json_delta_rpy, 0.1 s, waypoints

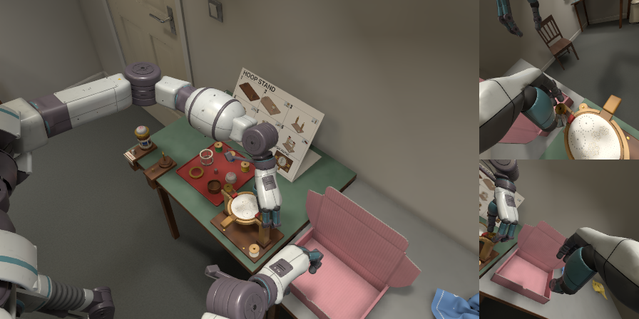R 667 -324 323, 34 3 -94, 88 34 33, 56, tips 21 20 153, 30 96 155, 6 96 154. L 707 -59 184, -2 1 -100, 4 100 1, 32, tips 22 -32 153, 33 -84 154, 9 -85 155. Base. Camera 430 -628 1164, 22 62 -75, 93 -36 -3

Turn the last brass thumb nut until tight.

{"right": {"position": {"x": 0.0, "y": 0.2, "z": 1.2}, "rotation": {"roll": -0.1, "pitch": 0.0, "yaw": 0.0}, "grip": 0.46, "thumb": {"thumb_x": 0.0, "thumb_y": 0.2, "thumb_z": 0.0}, "index": {"index_x": 0.0, "index_y": 0.2, "index_z": 0.0}, "middle": {"middle_x": 0.0, "middle_y": -0.5, "middle_z": 0.0}}, "left": {"position": {"x": -1.8, "y": 0.7, "z": -0.2}, "rotation": {"roll": -1.1, "pitch": -0.5, "yaw": 25.4}, "thumb": {"thumb_x": 0.1, "thumb_y": 0.3, "thumb_z": 0.0}, "index": {"index_x": -0.8, "index_y": -0.5, "index_z": 0.2}, "middle": {"middle_x": 0.0, "middle_y": 0.8, "middle_z": 0.0}}}
